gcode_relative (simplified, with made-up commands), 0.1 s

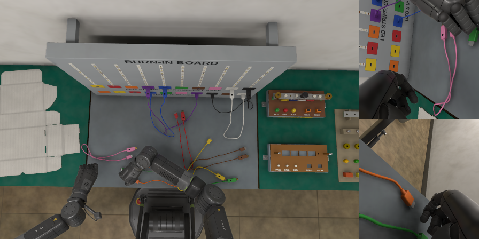R 314 168 6, 15 43 -89, -94 34 0, 17, tips 17 25 107, 17 70 108, 6 43 74, -10 41 66, -22 39 59. L 320 333 109, 33 47 -82, -82 58 0, 17, tips 17 -25 106, 17 -69 108, 6 -43 74, -10 -40 66, -22 -39 60. Base. Camera 402 -62 1275, 13 -1 -99, 1 -100 1

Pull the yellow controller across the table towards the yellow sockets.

T1 G91 G1 X2.2 Y-3.5 Z11.1 A0.0 B0.0 C-1.8 S17.4
T2 G91 G1 X0.0 Y0.0 Z0.0 A0.0 B0.0 C0.0 S16.9
